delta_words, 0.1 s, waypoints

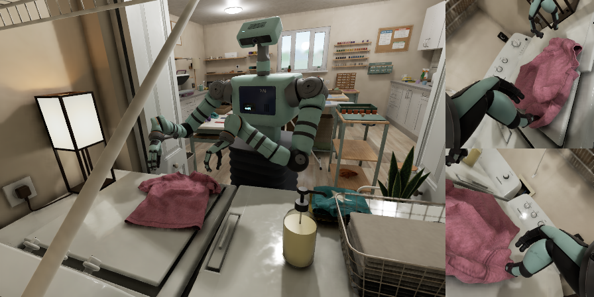R -301 373 822, -5 97 -26, -4 -26 -96, 35, tips 13 15 104, 18 63 105, 3 63 105. L -58 374 782, -10 97 -21, 73 21 65, 33, tips 13 -17 104, 18 -62 106, 3 -62 105. Base. Camera 470, -2 35 94, 100 6 0

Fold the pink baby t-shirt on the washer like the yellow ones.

R left 16 down 9 near 2 tipaway 4 ccw 1 open 1t500500500i500500500m500500500 L right 4 down 8 near 4 tipaway 4 cw 2 tipright 1 close 1t500500500i500500500m500500500 B500500500
